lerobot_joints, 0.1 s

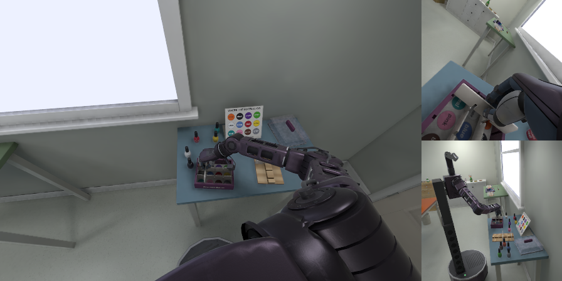R joints 20 51 -46 95 79 -42 -40, 425 -169 78, 0 10 -99, 53 84 9, 0, tips 12 33 104, 20 44 105, 4 44 105, -9 36 47, -18 35 43. Torso joints 805. Base. Camera 116 -37 718, 54 -27 -80, -46 -89 0
{"j1.pos": 19.9, "j2.pos": 50.7, "j3.pos": -45.8, "j4.pos": 95.0, "j5.pos": 79.5, "j6.pos": -42.0, "j7.pos": -40.3, "grip.pos": 0, "thumb_x.pos": 11.6, "thumb_y.pos": 32.9, "thumb_z.pos": 103.8, "index_x.pos": 19.5, "index_y.pos": 44.4, "index_z.pos": 104.8, "middle_x.pos": 3.9, "middle_y.pos": 44.4, "middle_z.pos": 105.0, "ring_x.pos": -8.7, "ring_y.pos": 36.0, "ring_z.pos": 47.2, "little_x.pos": -18.1, "little_y.pos": 34.8, "little_z.pos": 42.9, "t1.pos": 805.4, "forward.pos": 0.0, "left.pos": 0.0, "turn_left.pos": 0.0}

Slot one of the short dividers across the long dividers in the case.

{"j1.pos": 19.1, "j2.pos": 50.5, "j3.pos": -46.0, "j4.pos": 95.0, "j5.pos": 77.8, "j6.pos": -40.4, "j7.pos": -40.5, "grip.pos": 0, "thumb_x.pos": 13.5, "thumb_y.pos": 48.8, "thumb_z.pos": 97.0, "index_x.pos": 18.0, "index_y.pos": 37.1, "index_z.pos": 101.8, "middle_x.pos": 4.1, "middle_y.pos": 35.6, "middle_z.pos": 100.2, "ring_x.pos": -9.0, "ring_y.pos": 35.5, "ring_z.pos": 46.8, "little_x.pos": -17.4, "little_y.pos": 34.0, "little_z.pos": 43.4, "t1.pos": 805.4, "forward.pos": 0.0, "left.pos": 0.0, "turn_left.pos": 0.0}
